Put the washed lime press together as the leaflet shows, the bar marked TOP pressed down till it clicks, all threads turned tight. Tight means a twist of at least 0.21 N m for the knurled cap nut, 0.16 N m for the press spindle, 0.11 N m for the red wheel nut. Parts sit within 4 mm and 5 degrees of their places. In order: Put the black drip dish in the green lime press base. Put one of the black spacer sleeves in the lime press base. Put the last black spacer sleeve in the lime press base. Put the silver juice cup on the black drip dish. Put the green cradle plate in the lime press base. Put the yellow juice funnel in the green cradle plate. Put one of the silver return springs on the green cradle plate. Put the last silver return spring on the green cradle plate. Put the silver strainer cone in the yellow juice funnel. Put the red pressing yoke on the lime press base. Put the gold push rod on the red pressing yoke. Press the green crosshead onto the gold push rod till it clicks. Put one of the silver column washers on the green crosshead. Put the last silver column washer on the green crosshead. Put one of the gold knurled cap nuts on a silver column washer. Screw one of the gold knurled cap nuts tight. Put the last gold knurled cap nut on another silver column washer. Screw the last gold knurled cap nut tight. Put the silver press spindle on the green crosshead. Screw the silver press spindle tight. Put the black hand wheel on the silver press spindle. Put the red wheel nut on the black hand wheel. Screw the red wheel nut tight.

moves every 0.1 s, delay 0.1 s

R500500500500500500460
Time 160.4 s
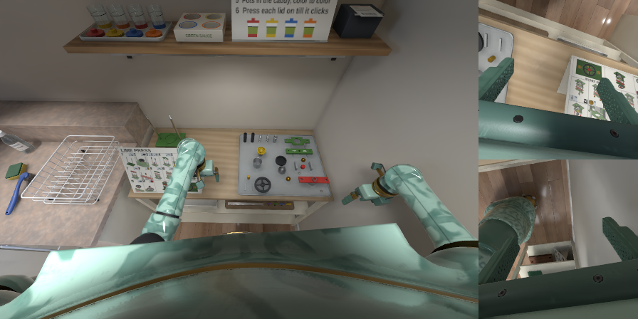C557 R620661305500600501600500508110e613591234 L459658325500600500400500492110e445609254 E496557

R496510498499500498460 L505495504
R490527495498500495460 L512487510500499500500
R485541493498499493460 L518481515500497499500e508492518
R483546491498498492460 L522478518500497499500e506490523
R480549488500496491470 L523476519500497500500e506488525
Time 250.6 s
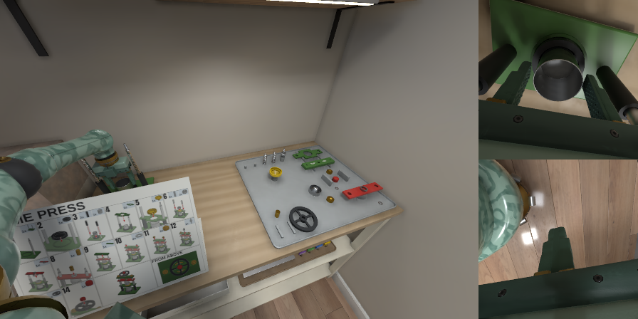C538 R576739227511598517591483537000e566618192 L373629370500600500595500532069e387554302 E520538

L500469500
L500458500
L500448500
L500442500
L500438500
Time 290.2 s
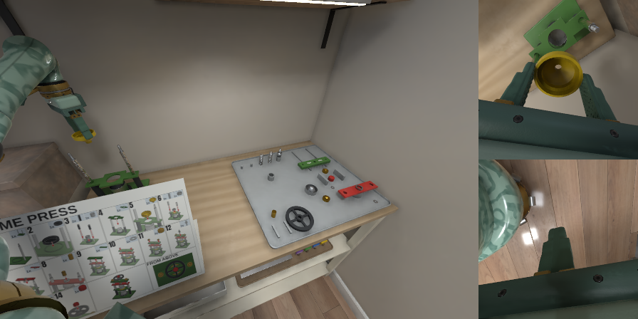C538 R576739227511598517591483537000e566618192 L369566367500600500414500551059e385535301 E520538

L501514500
L501530499
L500541499
L501544499
L502545499
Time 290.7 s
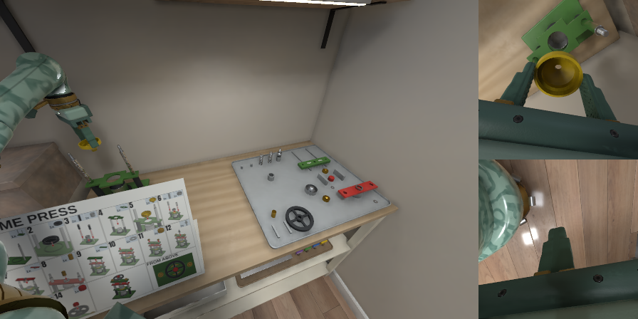C538 R576739227511598517591483537000e566618192 L369577367500600500414500550059e383539298 E520538

L501545499
L500541499500500499500
L501535499
L501528499
L501521499
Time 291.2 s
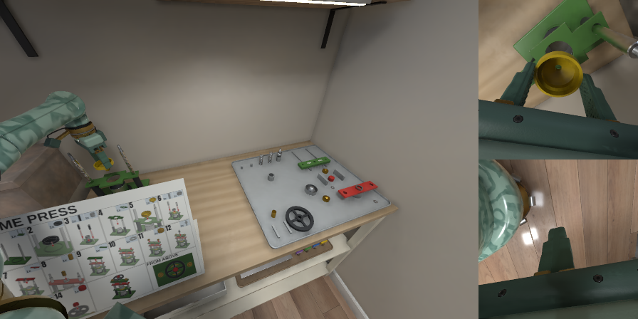C538 R576739227511598517591483537000e566618192 L369599367500600500414500550059e381546296 E520538

L500512500
hold
hold
hold
L500499499
hold
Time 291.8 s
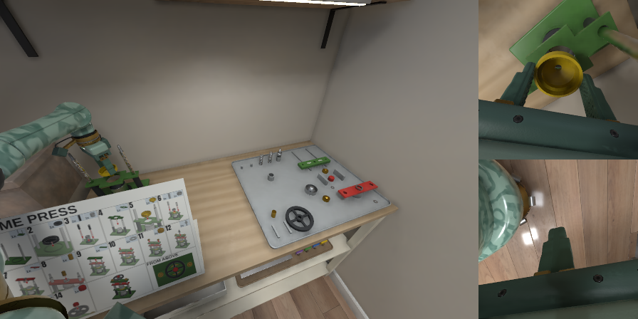C538 R576740227511598517591483537000e566618192 L369605367500600500414500550059e381548296 E520538

L500502500
L500504500
L500505500
L500504500
L500504500
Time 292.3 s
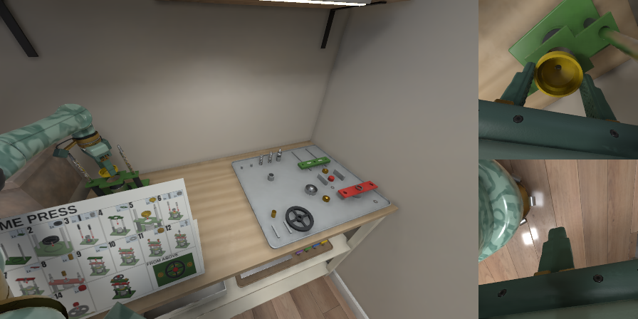C538 R576740227511598517591483537000e566618192 L369606367500600500414500551059e381548296 E520538

L500504500
L499505500
L499505500
L500505500
L500504500
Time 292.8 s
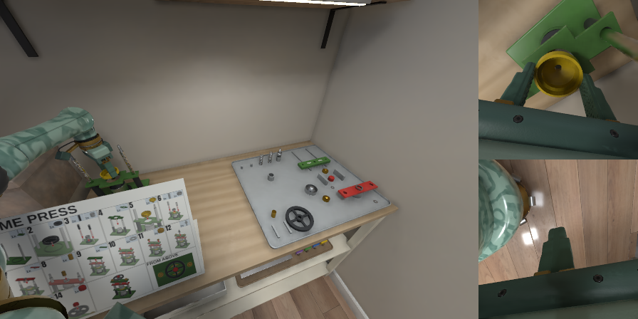C538 R576740227511598517591483537000e566618192 L369609367500600500414500550059e381549296 E520538

L500504500
L500504500
L500504500
hold
L500502499
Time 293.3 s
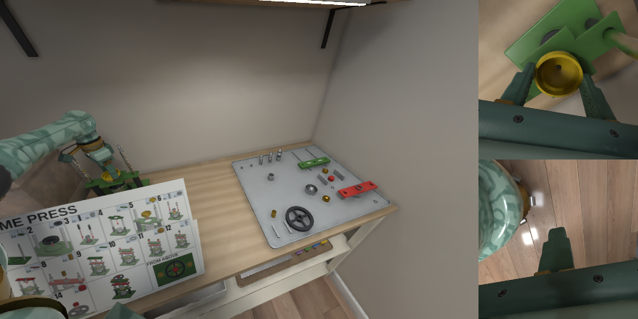C538 R576740227511598517591483537000e566618192 L369611368500600500414500551059e382550297 E520538

L500502499
L500503499
L500503500
L500503500
L500503500
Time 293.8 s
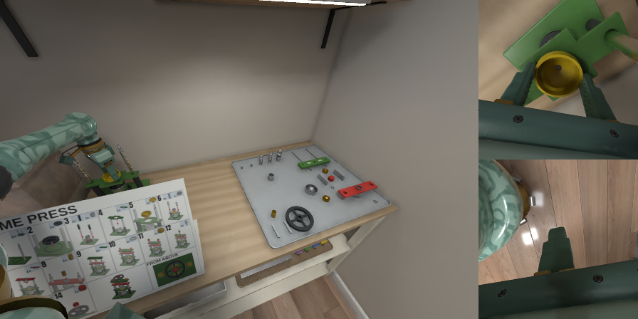C538 R576740227511598517591483537000e566618192 L369613367500600500414500551059e382550297 E520538

L500503500
L500502500
L501502500
L501502499
hold
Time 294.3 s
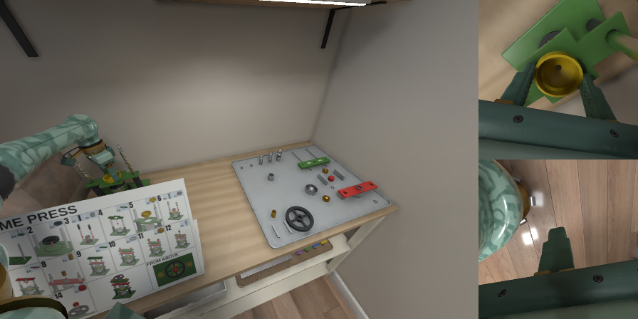C538 R576740227511598517591483537000e566618192 L369614368500600500414500550059e382551297 E520538

L500500500
hold
hold
hold
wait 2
L500500499500500500513
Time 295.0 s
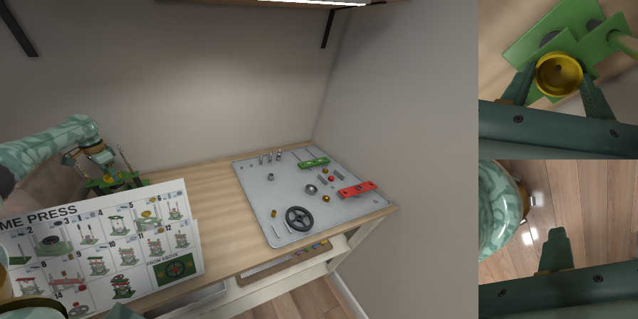C538 R576740227511598517591483537000e566618192 L369614368500600500414500551059e382551297 E520538

hold
hold
hold
L499496500
L499490500
L500481500
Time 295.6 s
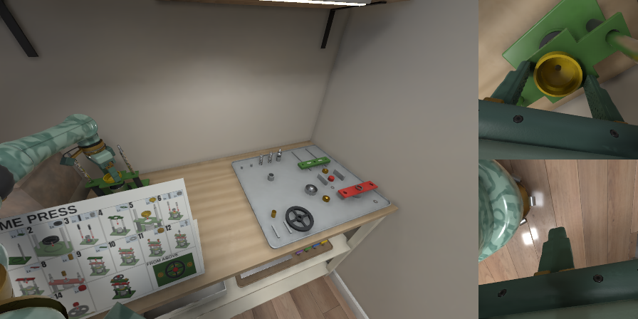C538 R576740227511598517591483537000e566618192 L369614367500600500414500551072e382551297 E520538

L501471500
L500461500501500500500
L500453500
L500448500500500501500
L500447500
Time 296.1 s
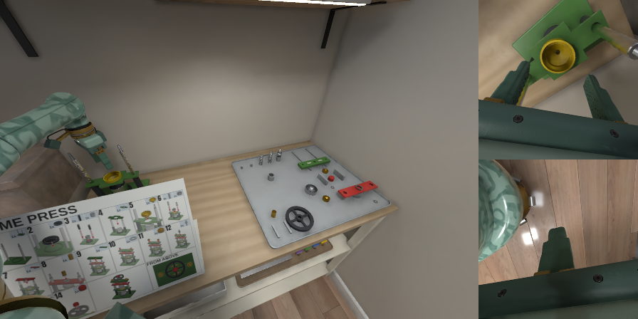C538 R576740227511598517591483537000e566618192 L369595367500600501414500551072e380546296 E520538

L500449501
L500456501
L500467500
L501483500
L501495500
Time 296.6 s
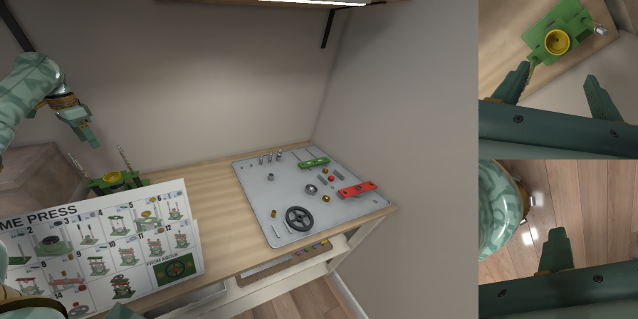C538 R576740227511598517591483537000e566618192 L369573367500600501414500550072e383540299 E520538

hold
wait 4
L500500499
hold
hold
hold
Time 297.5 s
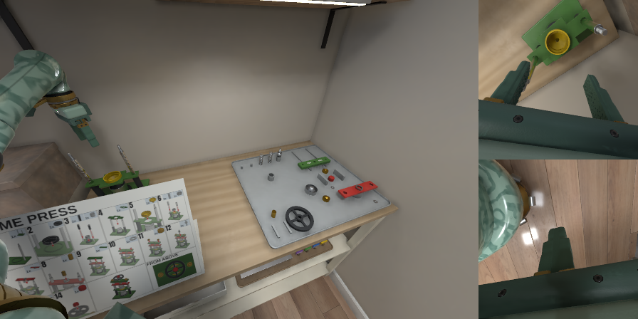C538 R576740227511598517591483537000e566618192 L369573367500600500414500551072e383539299 E520538

B501499500
B505493502
L501499500 B510485504
B516476506
B522468508
B527461510
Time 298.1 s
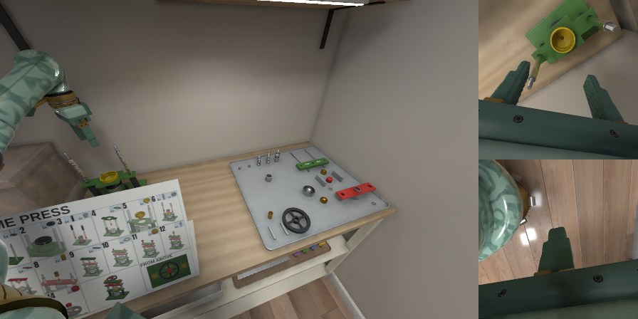C538 R577739227511598517591483537000e567618192 L369573367500600501414500551072e384539300 E520538

B531457511
B533453512
B534451512
B533452512
B531455511
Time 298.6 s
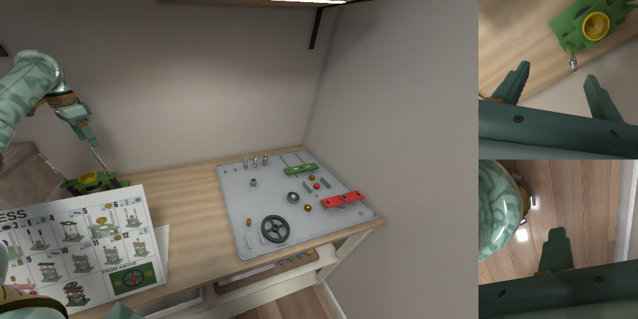C538 R576739227511598517591483537000e566618192 L369573367500600500414500551072e384539299 E520538

B528459510
B524465509
B520472507
B514481505
B507491502
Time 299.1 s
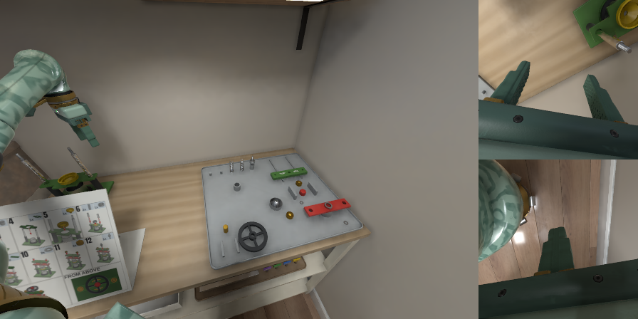C538 R576740227511598517591483537000e566618192 L369573367500600500414499550072e383539299 E520538

hold
hold
hold
hold
L509496500497510502500
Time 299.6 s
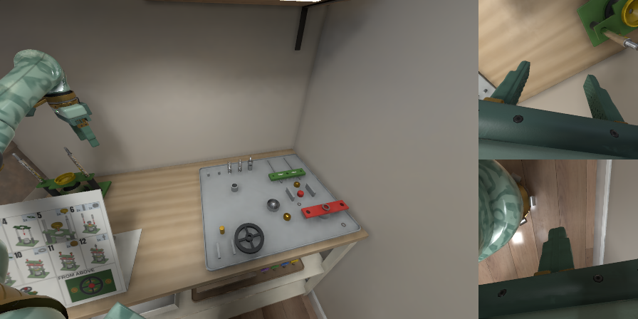C538 R576739227511598517591483537000e566618192 L369573367500600500414500550072e384539299 E520538

L519493499494521504497
L534495501493528506500
L546499503493530507497
L554503505494530508500e512499513
L557506507494530508497e515496513
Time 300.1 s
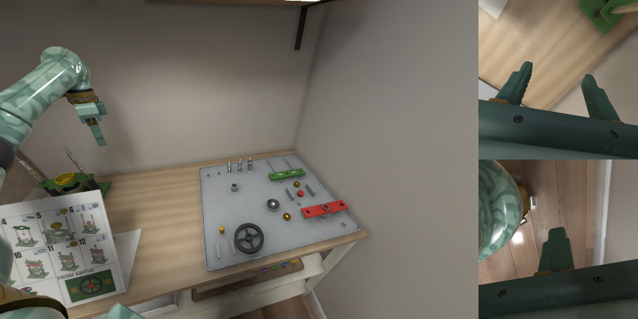C538 R576740227511598517591483537000e566618192 L382571368491599493437499578066e387539303 E520538

L557508509495529508500e520495518
L557509512496528508497e524495519
L556510514498527509500
L556511515499527509497
L556512516500526508500
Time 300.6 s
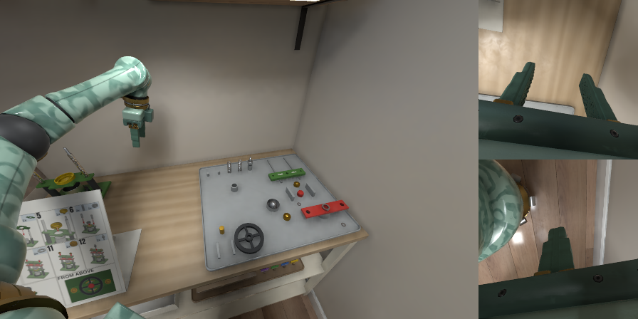C538 R576739227511598517591483537000e566618192 L411575374471596496484500599060e397537312 E520538

L556513517501526508497
L555514519502526508500
L555514521502527508497
L555516522503527508500
L554517523504527507497
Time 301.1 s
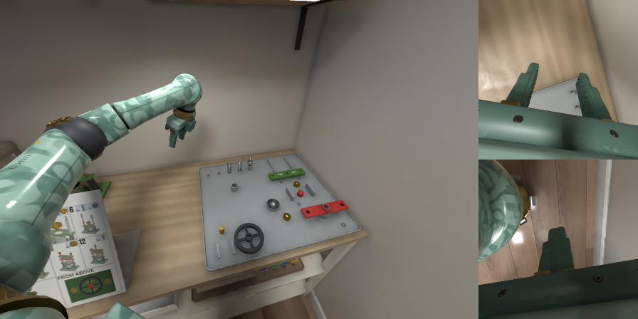C538 R576739227511598517591483537000e566618192 L440582384458590514532500595051e417544322 E520538

L553519525506528507500
L552522526507528507497
L550526526508529506500
L548529526508529505497
L543535525509530505500
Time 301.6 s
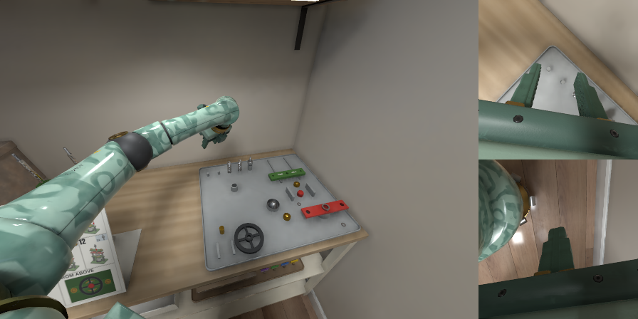C538 R576739227511598517591483537000e566618192 L468594397461582542573501568045e436554325 E520538

L538541523510530504500
L526542516509526502500
L515537510507520501500
L505523504505512500500
L500509502502505500497
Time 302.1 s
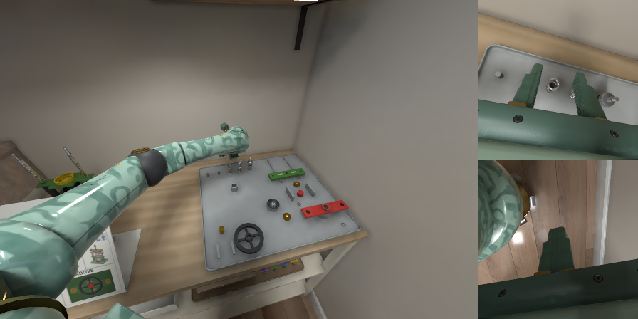C538 R576739227511598517591483537000e566618192 L485613407480572566596501528042e442564323 E520538

L499500501501501499497
L499499500
hold
hold
hold
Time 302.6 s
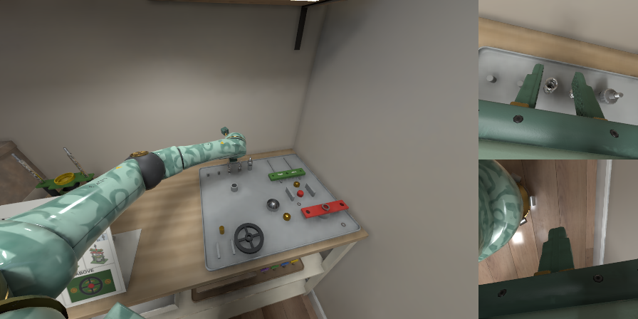C538 R576739227511598517591483537000e566618192 L485615407484571569597500524039e440565322 E520538

hold
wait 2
L499499501
hold
hold
L500500499
